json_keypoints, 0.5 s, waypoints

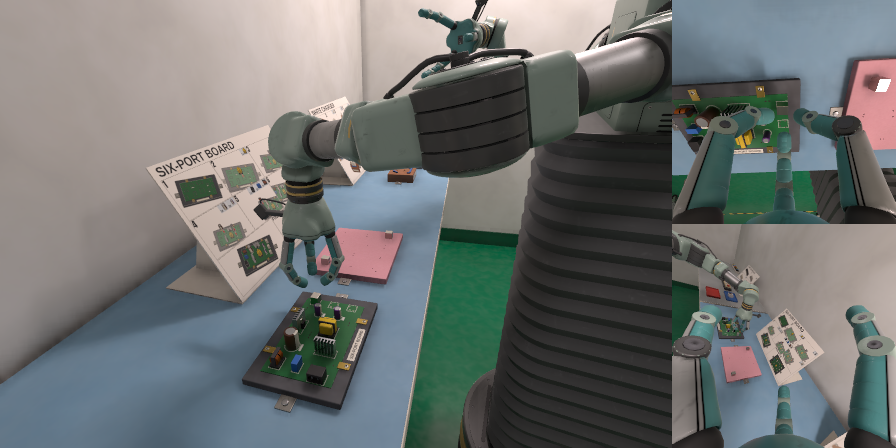R 445 -147 440, 43 90 -7, 90 -43 -6, 142, tips 0 -82 147, 71 41 147, -71 41 147. L 535 379 71, 0 0 -100, 56 -83 0, 27, tips 0 21 146, 18 -11 146, -19 -11 147. Base. Camera 242 839 420, 42 -80 -42, -90 -44 -6
{"right": {"points": [393.6, -255.1, 448.9, 372.3, -111.9, 445.2, 518.0, -182.2, 435.3], "thumb": [0.0, -81.9, 146.7], "index": [70.7, 40.8, 146.7], "middle": [-70.7, 40.8, 146.7]}, "left": {"points": [534.5, 379.5, 190.7, 547.9, 360.1, 70.8, 521.7, 398.9, 70.7], "thumb": [0.0, 21.2, 146.1], "index": [18.5, -10.8, 146.1], "middle": [-19.0, -10.6, 147.0]}, "base": [0.0, 0.0, 0.000]}

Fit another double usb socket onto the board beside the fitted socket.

{"right": {"points": [393.8, -255.2, 448.9, 372.5, -112.0, 445.1, 518.2, -182.4, 435.1], "thumb": [0.0, -81.8, 146.7]}, "left": {"points": [567.6, 287.1, 199.5, 566.2, 263.8, 79.5, 568.3, 310.2, 79.5], "thumb": [0.0, 21.3, 146.1], "index": [18.7, -10.8, 146.1], "middle": [-18.9, -10.4, 147.0]}, "base": [0.0, -0.1, 0.000]}
